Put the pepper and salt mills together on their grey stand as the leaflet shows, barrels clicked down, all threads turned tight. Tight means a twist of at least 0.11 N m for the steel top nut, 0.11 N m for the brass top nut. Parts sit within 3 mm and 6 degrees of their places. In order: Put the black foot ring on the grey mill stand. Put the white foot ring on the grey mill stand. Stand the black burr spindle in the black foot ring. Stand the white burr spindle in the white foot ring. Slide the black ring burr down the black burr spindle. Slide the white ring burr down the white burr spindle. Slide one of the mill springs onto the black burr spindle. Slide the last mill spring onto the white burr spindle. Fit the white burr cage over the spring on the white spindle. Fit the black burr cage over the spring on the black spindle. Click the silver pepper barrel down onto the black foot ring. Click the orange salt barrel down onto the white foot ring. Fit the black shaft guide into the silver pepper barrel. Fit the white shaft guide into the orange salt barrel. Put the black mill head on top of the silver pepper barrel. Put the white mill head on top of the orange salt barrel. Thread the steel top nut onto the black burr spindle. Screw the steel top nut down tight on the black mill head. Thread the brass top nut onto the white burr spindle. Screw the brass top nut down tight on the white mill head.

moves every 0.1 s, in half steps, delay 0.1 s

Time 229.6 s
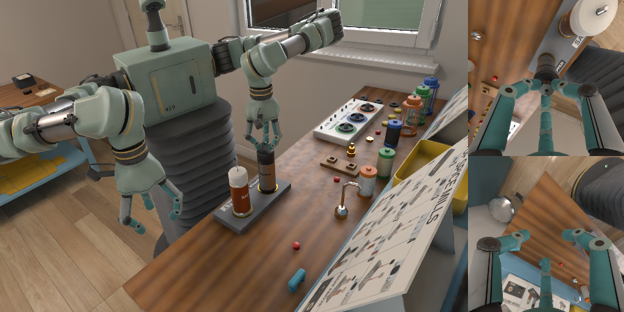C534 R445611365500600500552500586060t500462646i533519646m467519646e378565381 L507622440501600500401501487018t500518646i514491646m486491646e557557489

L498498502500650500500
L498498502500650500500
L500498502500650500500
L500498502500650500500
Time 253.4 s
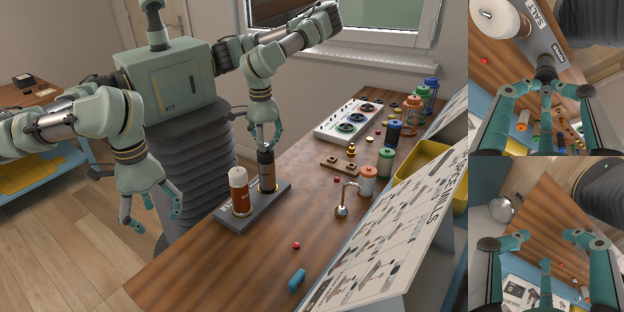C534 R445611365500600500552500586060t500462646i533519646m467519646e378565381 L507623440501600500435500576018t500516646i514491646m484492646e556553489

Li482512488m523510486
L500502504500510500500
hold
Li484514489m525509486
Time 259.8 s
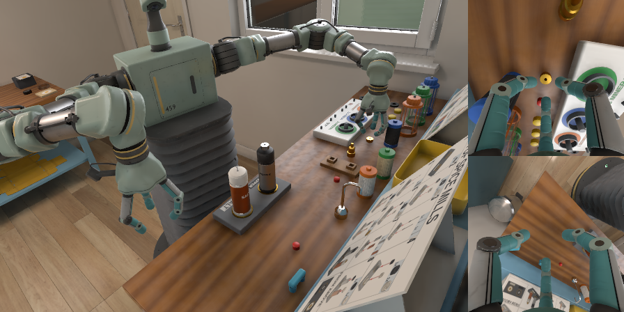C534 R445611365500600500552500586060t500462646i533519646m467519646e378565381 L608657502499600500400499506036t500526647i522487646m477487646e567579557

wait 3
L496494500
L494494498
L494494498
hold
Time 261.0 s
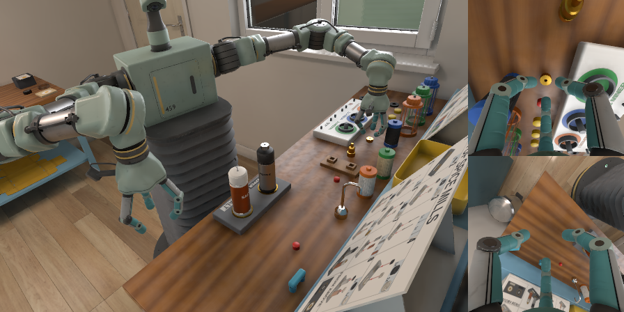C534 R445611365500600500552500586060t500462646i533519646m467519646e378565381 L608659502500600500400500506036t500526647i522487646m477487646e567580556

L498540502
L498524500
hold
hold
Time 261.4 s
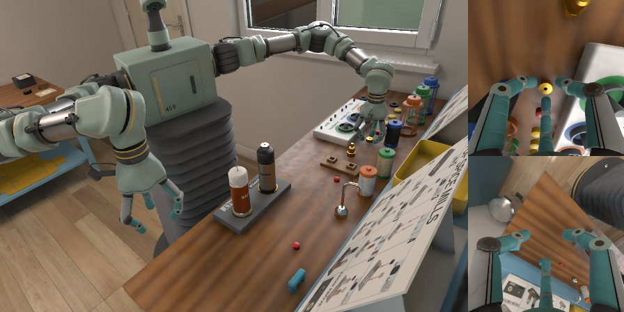C534 R446611365500600500552500586060t500462646i533519646m467519646e378565381 L608665502499600500400499506036t500526647i522487646m477487646e567581555

L496498502
hold
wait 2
Lt500496500i497502500m503502500
Lt500495500i496502500m504502500
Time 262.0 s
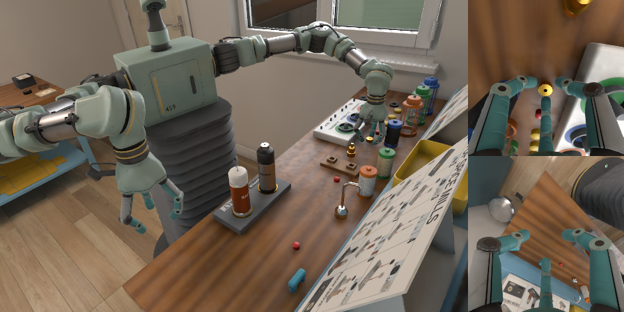C534 R445611365500600500552500586060t500462646i533519646m467519646e378565381 L608666502500600500400500506036t500526647i522487646m477487646e567581555

Lt500495500i496502500
Lt500495500i496502500m504502500
Lt500495500i496502500m504502500
Lt500495500i496502500m504502500
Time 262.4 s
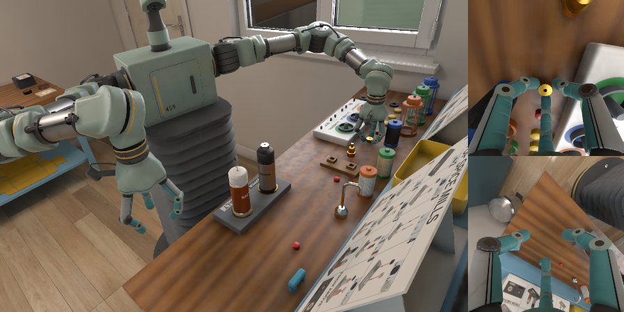C534 R445611365500600500552500586060t500462646i533519646m467519646e378565381 L608666502500600500400500506024t500519647i517490647m482489646e567581555

Lt500495500i496503500m501501500
Lt500497498i496502498m503502498
Lt500494496i491505495m509506495
Lt500490495i486508492m514508493
L496492500t500490495
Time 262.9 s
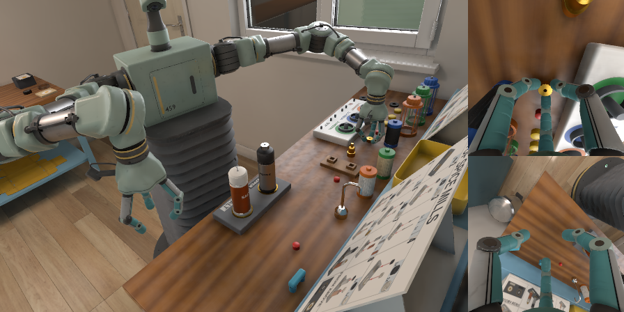C534 R445611365500600500552500586060t500462646i533519646m467519646e378565381 L608666502500600500400500506020t500516646i516491647m483490646e567581555

L492474496
L484452490500496500500
L462436475500488500500
L441428459500476500500
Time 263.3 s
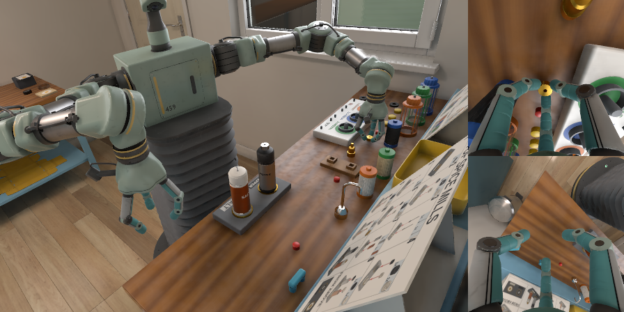C534 R446611365500600500552500586060t500462646i533519646m467519646e378565381 L607663502500600500400500506019t500516646i515491646m484491646e567581556

L423430449502466498500
L415436442502456500500
L411442440500452500500
L411444440500450500500
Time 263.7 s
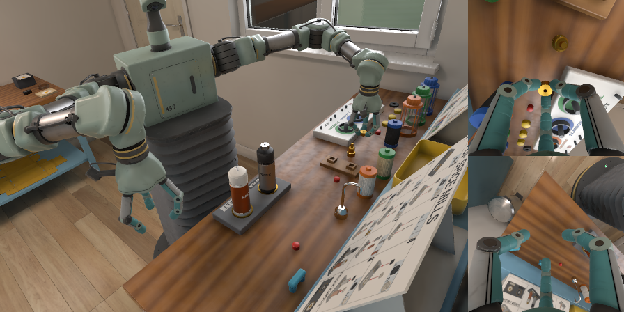C534 R445611365500600500552500586060t500462646i533519646m467519646e378565381 L597652494500600500401500489019t500516646i515491646m484491646e567578557

L409446438500450500500
L409448438500450500500
L409450438500448500500e509468454
L409450438500448500500e509468448
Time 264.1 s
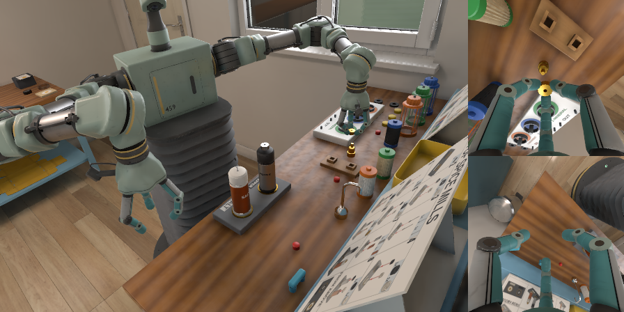C534 R445611365500600500552500586060t500462646i533519646m467519646e378565381 L583644484500600500407500462019t500516646i515491646m484491646e568575553

L409452440500448500500
L407452440500448502500
L407452440500448502500
L407454438500450502500
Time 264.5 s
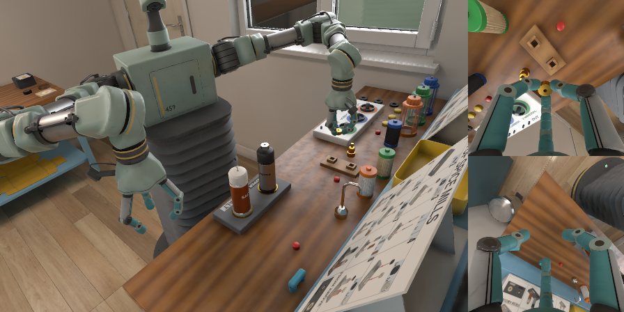C534 R445611365500600500552500586060t500462646i533519646m467519646e378565381 L568636474500600500422500437019t500516646i515491646m484491646e569571544

L407454438500450500500
L407454438500450500500
L407454438498448500500
L407454438498448500500
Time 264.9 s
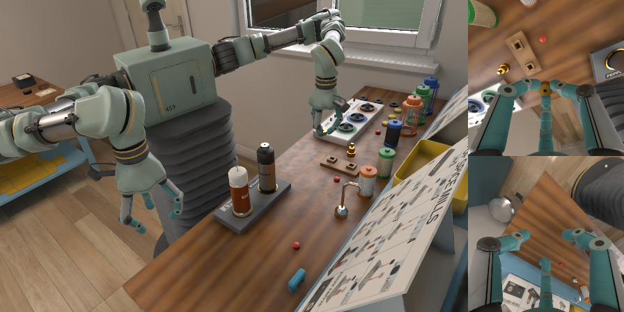C534 R445611365500600500552500586060t500462646i533519646m467519646e378565381 L553629464500600501443500418019t500516646i515491646m484491646e569566532

L409456438500448500500
L409456438500448500500t500491496i487508492m513506494
L407458438500448502500
L407458436500450500500e472470397
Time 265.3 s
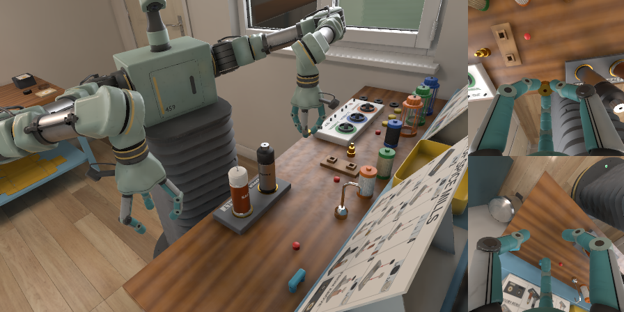C534 R445611365500600500552500586060t500462646i533519646m467519646e378565381 L538622454500600500469500405019t500516646i515491646m484491646e568562518

L407458438500450500500
L407458438500450500500
L407460438498448500500
L407462438498448500500
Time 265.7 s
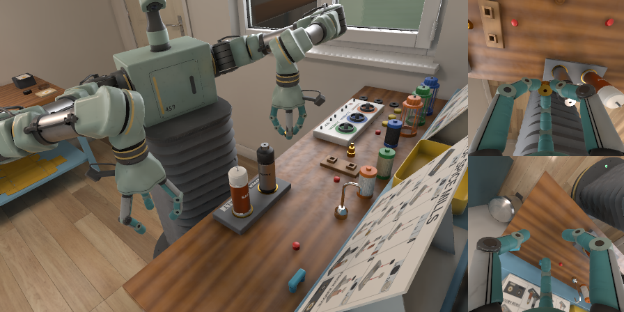C534 R445611365500600500552500586060t500462646i533519646m467519646e378565381 L523616443500600500497500400019t500516646i516491646m484490646e563557501

L405464438498448500500
L405464438500448502500
L405468436500450502500
L405472436500452500500
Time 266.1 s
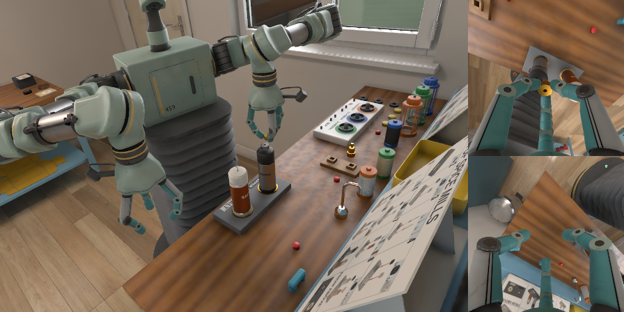C534 R445611365500600500552500586060t500462646i533519646m467519646e378565381 L508610433500600500526500403019t500516646i516491646m484490646e554554485

L405482436500462500500
L407492438498476500500
L425508451
L447520467
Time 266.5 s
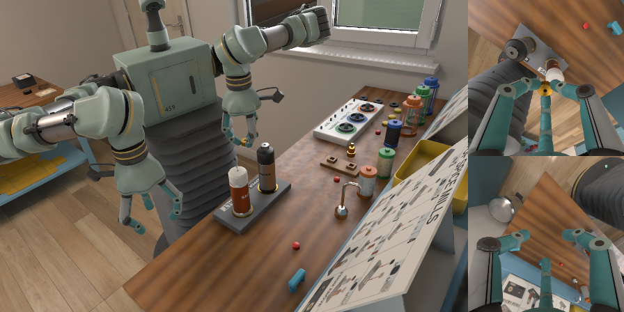C534 R445611365500600500552500586060t500462646i533519646m467519646e378565381 L491607421500600500548500412019t500516646i516491646m484490646e540552468

L470524483
L488522494
hold
hold
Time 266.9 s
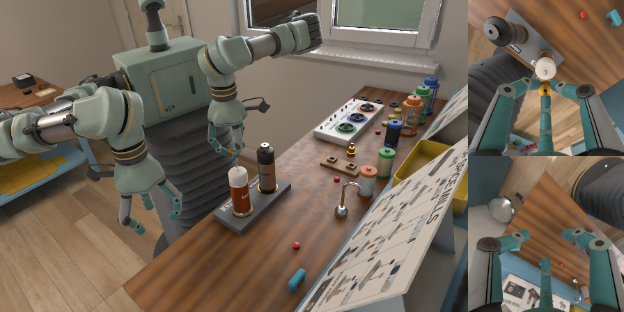C534 R445611365500600500552500586060t500462646i533519646m467519646e378565381 L485610417500600500549500413019t500516646i516491646m484490646e537554465

hold
hold
L500498504
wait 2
Li486507493
hold
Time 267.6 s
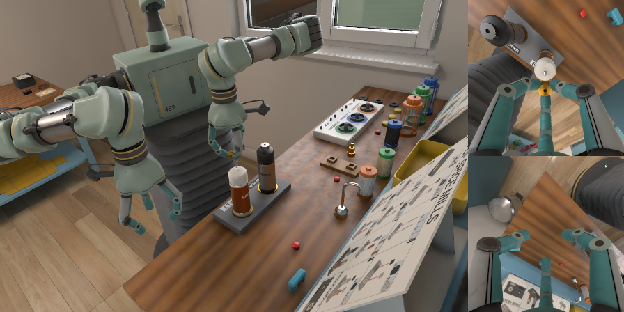C534 R445611365500600500552500586060t500462646i533519646m467519646e378565381 L485611417500600500548500412019t500516646i516491646m484490646e538555464

hold
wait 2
L504498506
hold
hold
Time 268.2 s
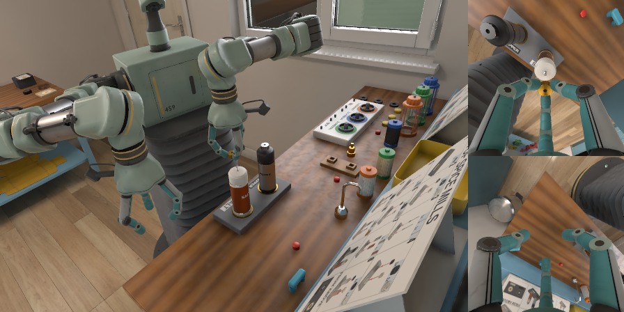C534 R445611365500600500552500586060t500462646i533519646m467519646e378565381 L485611417500600500548500412019t500516646i515491646m484490646e538555465

hold
hold
L506512502502498500500
L512524502502498502500
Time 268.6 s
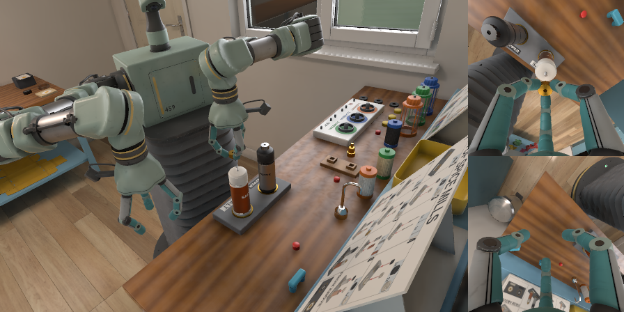C534 R445611365500600500552500586060t500462646i533519646m467519646e378565381 L486612417500600500548500412019t500516646i515491646m484490646e538555465

L512534502
L510536502
L504534504
L502528504
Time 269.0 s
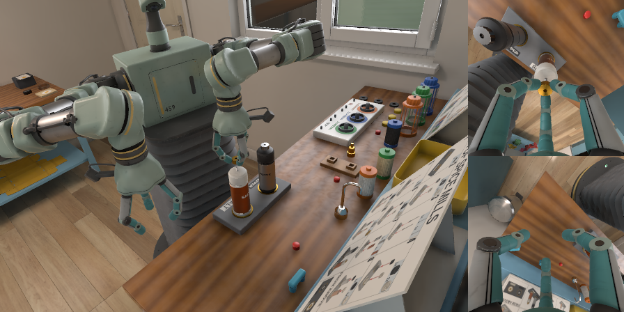C534 R445611365500600500552500586060t500462646i533519646m467519646e378565381 L487617417499600501549501413019t500516646i515491646m484490646e539559465

L500516504
hold
L500504504
hold
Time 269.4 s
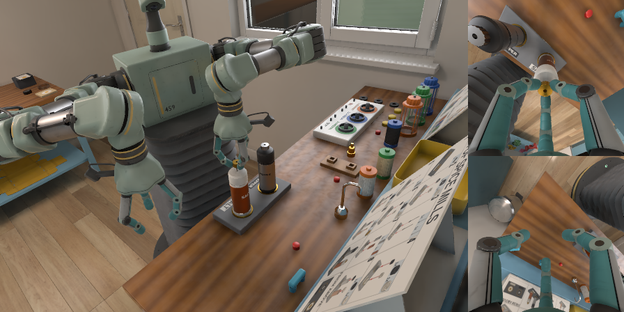C534 R445611365500600500552500586060t500462646i533519646m467519646e377565381 L487620417499600500549501413019t500516646i516491646m484490646e540561465

R502498502
hold
L500492504
L500474504
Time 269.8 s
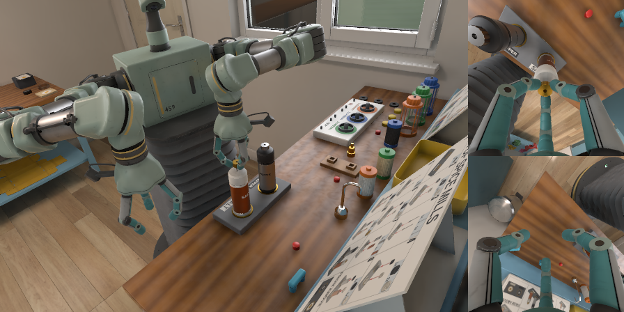C534 R445611365500600500552500586060t500462646i533519646m467519646e378565381 L487620417499600500549501413019t500516646i516491646m485490646e540561465

L498458502500500498500
L496448502502500496500
L494456502502502494500
L496472504
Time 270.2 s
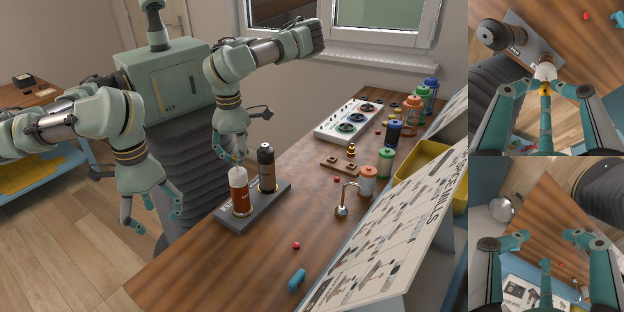C534 R445612365500600500552500586060t500462646i533519646m467519646e378565381 L487614417500600501549501413019t500516646i516491646m484490646e539557465

hold
hold
hold
hold
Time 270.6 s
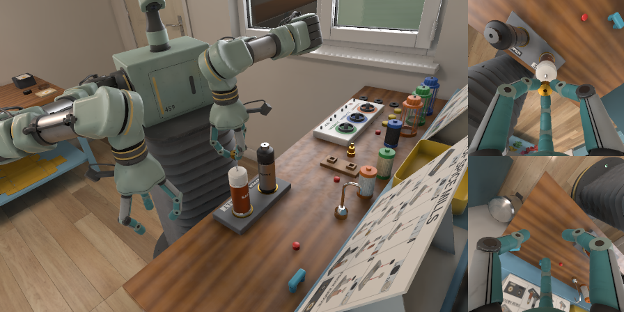C534 R445611365500600500552500586060t500462646i533519646m467519646e378565381 L487612417502600502548501413019t500516646i516491646m484490646e537554464

hold
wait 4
Li486506493m512507494
hold
hold
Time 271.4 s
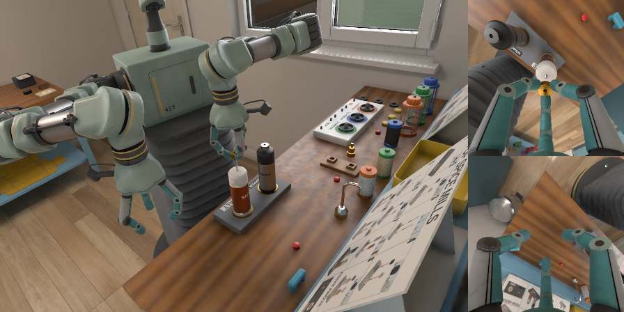C534 R445611365500600500552500586060t500462646i533519646m467519646e378565381 L487612417502600502548501413019t500516646i515491646m484490646e537554464

L502510502500500502500
L502524500498500504500
L502534500
L502536502
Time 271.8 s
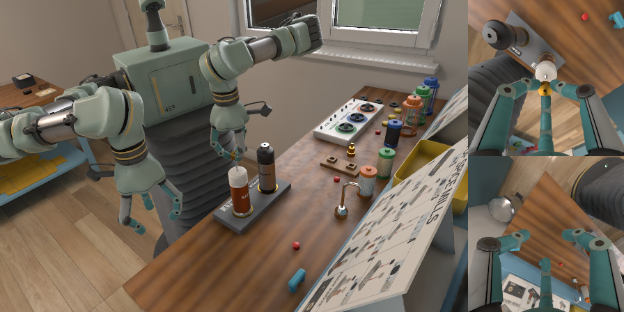C534 R445611365500600500552500586060t500462646i533519646m467519646e378565381 L487613417501600502548501413019t500516646i515491646m484491646e538556464

L502532504
L500526504
hold
L500506504
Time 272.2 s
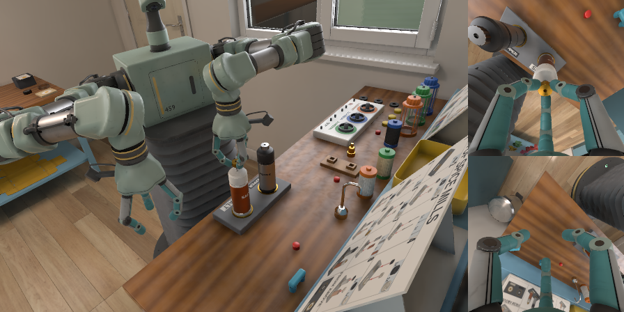C534 R445612365500600500552500586060t500462646i533519646m467519646e378565381 L487619417500600501548501413019t500516646i515491646m484491646e539560464

hold
hold
hold
L502502502500498502500
L502506502500506504500
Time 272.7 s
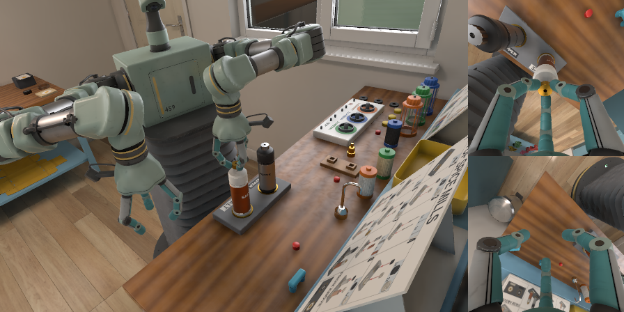C534 R445611365500600500552500586060t500462646i533519646m467519646e378565381 L487620417500600501548501413019t500516646i515491646m484491646e539560464

L500506502500546504500
L500504502500592502500
L498500502500626500500
L498498502500642500500
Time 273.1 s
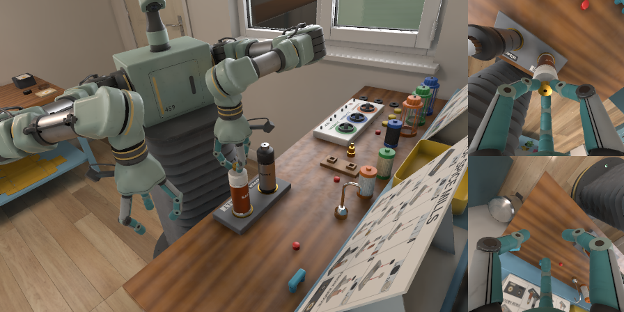C534 R445611365500600500552500586060t500462646i533519646m467519646e378565381 L487622417499600501530502405019t500516646i515490646m484491646e539561464

L498498502500648500500i487508493m514505494
L498498504500650500500
L498498504500650500500
L498498504500650500500
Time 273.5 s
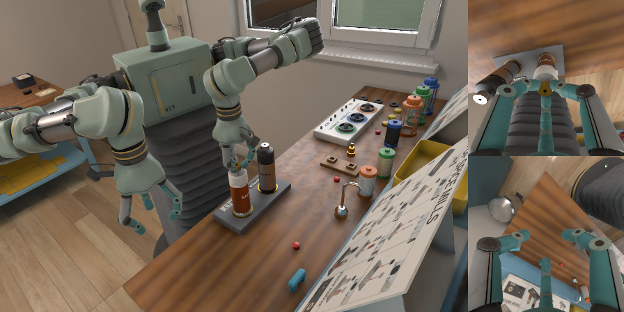C534 R445611365500600500552500586060t500462646i533519646m467519646e378565381 L487622417500600502452502412019t500516646i515490646m484491646e538557464

L498498504500648500500
L498498506500648500500
L500498506500650500500
L500498506500650502500
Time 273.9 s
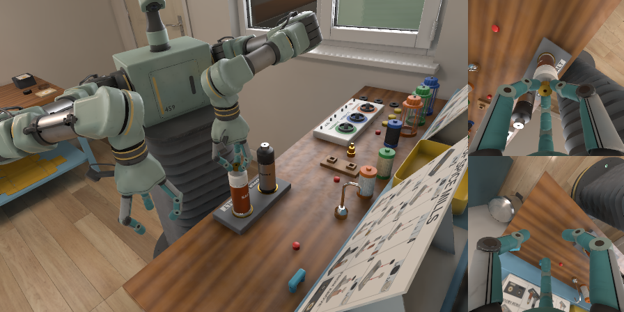C534 R445611365500600500552500586060t500462646i533519646m467519646e378565381 L486622417502600501403502477019t500516646i515490646m484490646e536553464

L500498506500650502500
L500498506500650500500
L502498506500650500500i487509493m514506493
L502498506500650500500
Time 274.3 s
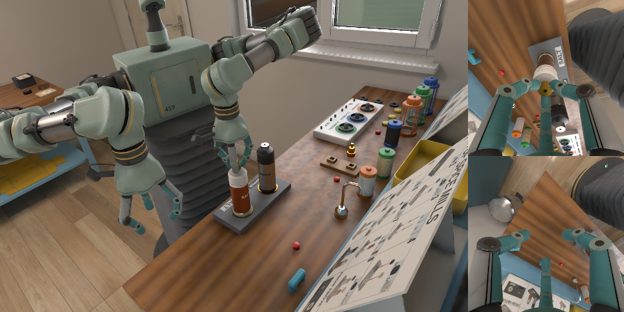C534 R445611365500600500552500586060t500462646i533519646m467519646e378565381 L486622417502600500418501557019t500516646i515490646m484490646e536550465

L502498504500648500500
L502498504500642500500
L502498504500604500500
hold
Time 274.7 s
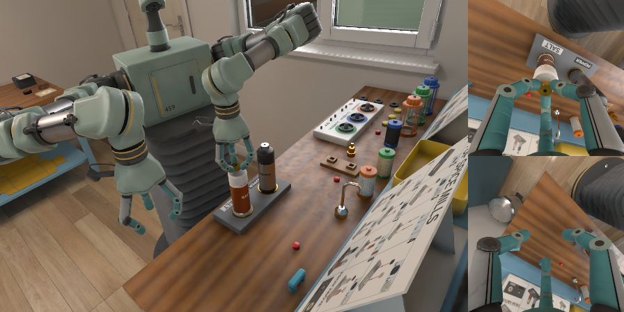C534 R445611365500600500552500586060t500462646i533519646m467519646e378565381 L486622418501600499487501599019t500516646i515491646m484490646e536548466

hold
hold
hold
hold
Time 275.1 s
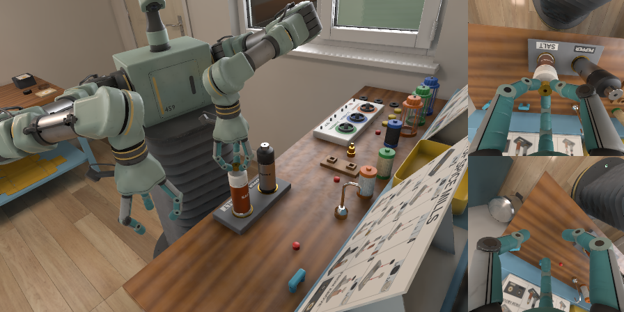C534 R445611365500600500552500586060t500462646i533519646m467519646e378565381 L487622418501600499512501599019t500516646i515491646m484490646e536548466

Lt500496498i493504497m507503497
Lt500499500i499500500m501500500
Lt500501500i501499500m499499500
Lt500503500i502499500m498499500
Lt500504500i503499500m497498500
hold
Lt500503500m499499500
Lt500503500
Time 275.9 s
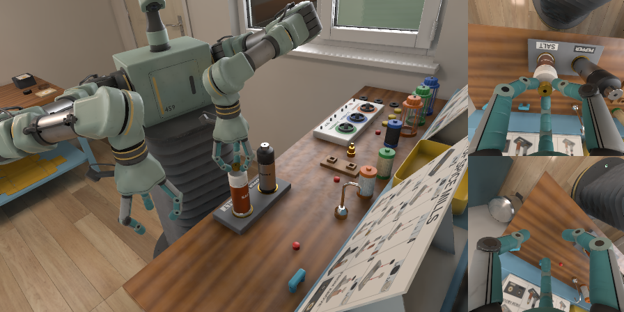C534 R445611365500600500552500586060t500462646i533519646m467519646e378565381 L487622418501600499512501599028t500520646i519489647m480488646e536548466

L500496502498498500500
L500496502498492500500m499500500
L500496502500468500500i501499500
L500498504500432500500
L500498504500396502500e504518494
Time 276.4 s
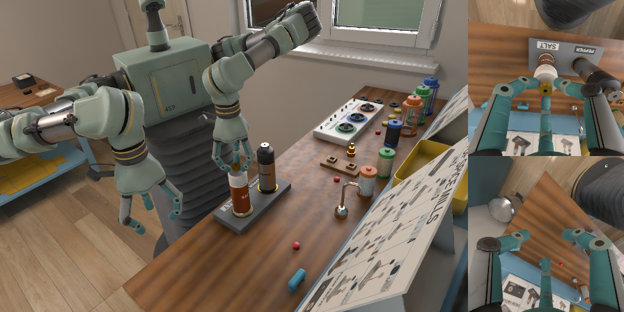C534 R445611365500600500552500586060t500462646i533519646m467519646e378565381 L487622418501600498507502600030t500523646i520489647m480488646e536548466

L500498502500372502500
L502498502500358500500
L502498502500354500500
L500498504500352500500
